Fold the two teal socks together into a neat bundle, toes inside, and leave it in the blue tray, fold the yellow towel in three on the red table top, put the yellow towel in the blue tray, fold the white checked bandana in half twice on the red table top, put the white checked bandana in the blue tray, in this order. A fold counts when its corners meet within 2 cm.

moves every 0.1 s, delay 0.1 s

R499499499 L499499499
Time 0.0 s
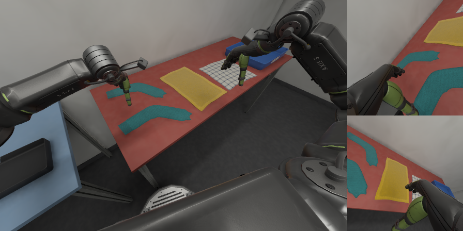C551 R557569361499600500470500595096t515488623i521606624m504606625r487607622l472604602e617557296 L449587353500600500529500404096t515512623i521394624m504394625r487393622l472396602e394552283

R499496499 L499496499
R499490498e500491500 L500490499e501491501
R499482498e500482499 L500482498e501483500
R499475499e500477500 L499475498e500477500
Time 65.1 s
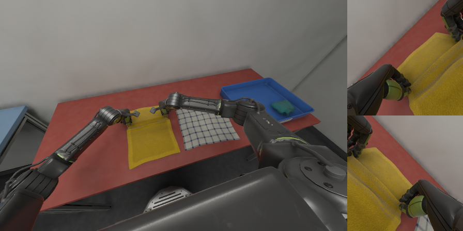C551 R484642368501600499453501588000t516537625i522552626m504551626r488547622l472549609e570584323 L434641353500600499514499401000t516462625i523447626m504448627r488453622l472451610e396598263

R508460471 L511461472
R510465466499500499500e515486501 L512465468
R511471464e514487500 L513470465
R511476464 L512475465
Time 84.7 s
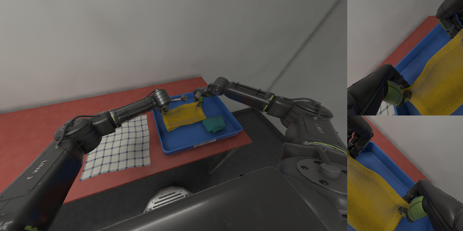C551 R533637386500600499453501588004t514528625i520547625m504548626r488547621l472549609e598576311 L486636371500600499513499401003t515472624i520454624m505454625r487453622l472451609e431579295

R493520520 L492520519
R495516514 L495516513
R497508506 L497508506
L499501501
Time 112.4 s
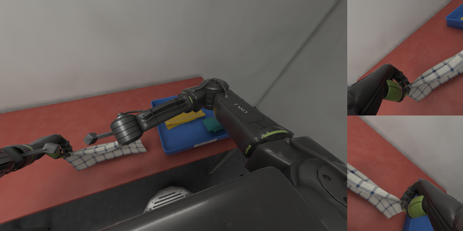C551 R457617316500600500469501595000t516542622i521556624m504553624r487552621l473554609e533570330 L396616296501600499531499405000t516459623i521445625m504444625r488449622l472448609e368554205

R496523516e503506499 L496523516
R494524524 L494524523
R493523526 L493523525
R494523523 L493523524500500501500e499513525
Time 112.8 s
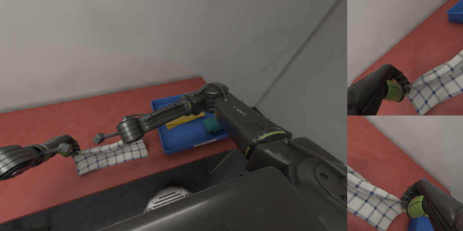C551 R454628325500600499469501595000t516542622i521556624m504553624r487552621l473554609e534573330 L393627305501600499530499405000t516459623i521445625m504444625r488449622l472448609e367560214

R494522522 L494523522e500511525
R494524521 L494523521
R494524519 L494524519
R496523516 L496523515
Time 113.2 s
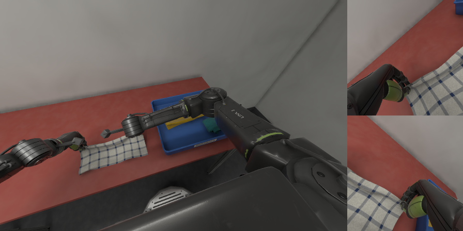C551 R451639334501600499469501595000t516542622i521556624m504553624r487552621l473554609e534577328 L390638315500600499530499405000t516459623i521445625m504444625r488449622l472448609e367565224

R497519512 L497518512
R499510506 L499510506
R501502501
hold
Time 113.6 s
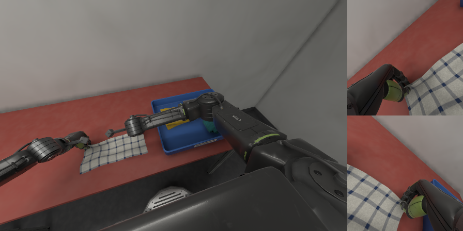C551 R450644338500600499469501595000t516542622i521556624m504553624r487552621l473554609e533580327 L389643318500600499530499405000t516459623i521445625m504444625r488449622l472448609e368568227

L501498499
R501498500
R500498501t501505498i500497499m500503500r500505501l499504500 L500499501t501491496i499504498m501501498r500496500l499495501
R500498502t500491502i500507501m500511502r500509500l499510500 L500499502t500506500i500493500m500492500r500489500l499489501
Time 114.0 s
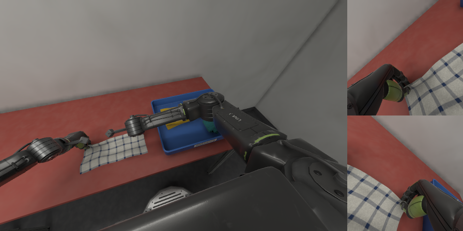C551 R450644338500600499469501595000t516542622i521556624m504554624r487553622l473555609e533580327 L389643318500600499530499405000t516459623i521444625m504444625r488449622l472447609e368568228

R500498502t499482502i500514501m500516501r500518500l499515500 L500498502t499516501i500486501m500486500r500484500l500482500
R501498502t499481502i500514501m500513501r500514500 L501498502t499519502i500485501m500487501r500489499
R501498502r500510500l500509500e498496501 L501498502t499513501i500491500m500492500r500490500l501492499
R500499502l501505500 L501498502t500505500l501496499
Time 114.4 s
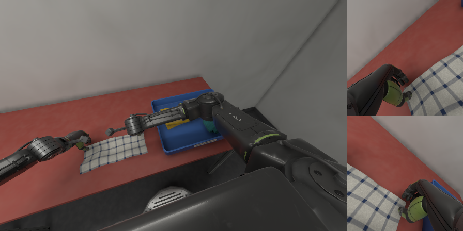C551 R450644339500600500469501595030t515524624i521570625m504570625r487570622l472570609e533579327 L389643320500600499530499405031t515476625i521430625m504430626r488433621l472430609e368569228

R500499502 L500498502
R500499501 L500499502l500498500
R500498502 L500499502
R501496501 L501496501
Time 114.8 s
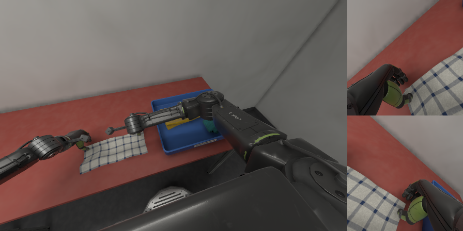C551 R449644340500600499469501595032t515523624i521571625m504570625r487571622l473573609e533579327 L388643321500600500530500405032t515477624i521430625m504429625r488430622l472427609e368569229

R502484498 L502483498
R504472492 L503472492
R510475477e505489505 L507475476
R516487462 L512486460
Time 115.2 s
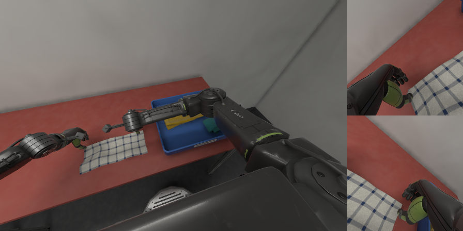C551 R451636336500600499469500595032t515523624i521571625m504570625r487571622l473573609e534575328 L389635316500600500530500405032t515477624i521429625m504429625r488430622l472427609e367565223

R517499457 L513498455
R516508460501500500500 L512507459501500500500
R512511470 L510510469
R508509479e498507497 L508509479
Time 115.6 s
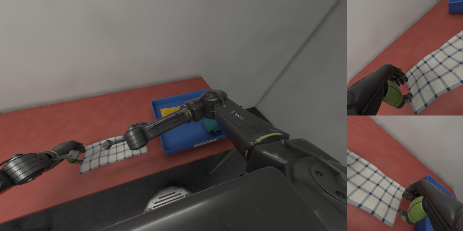C551 R457637320499600501470499595032t515523624i521571625m504570625r487571622l473573609e535580328 L394636300500600501531501405032t515477624i521429625m504429625r488430622l472427609e367560212

R505505488 L505505489
L502501496
R501500499
hold
hold
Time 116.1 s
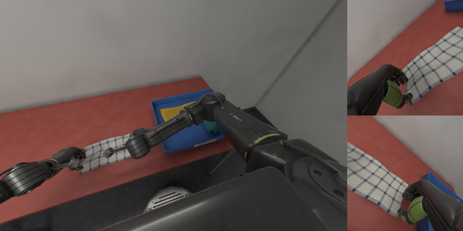C551 R458639317500600501469499595032t515523624i521571625m504570625r487571622l473573609e535580327 L395638296500600501530501405032t515477624i521429625m504429625r488430622l472427609e367560210

hold
R499505500 L500505500
R495516500 L498515501
R494522500 L498522501
R496521500 L499521501
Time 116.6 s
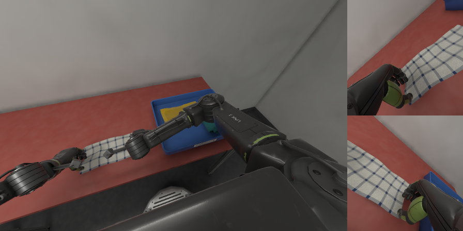C551 R456644317500600500469500595032t515523624i521571625m504570625r487571622l473573609e533584326 L394643297500600501530500405032t515477624i521429625m504429625r488430622l472427609e367562212

R499516499 L500516500
R500509499 L501509499
R501505499 L501504499
Rr500496500l500497500 L501504499
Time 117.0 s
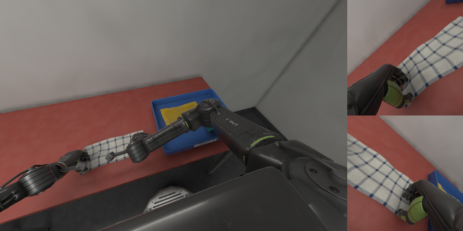C551 R455649318499600501469499595032t515523624i521570625m504569624r487571622l473573609e533586324 L393649298500600501530501405032t515477624i521430625m504430625r488430622l472427609e367565214

R502504499t501505500i500498500m500500501r500494500l500495500 Li500500501
R502503499t501510498i500496499m500499500
Rt501513498i500494499m500498500
Rt501508499m500498500r500498500l500498500 Lm500500501
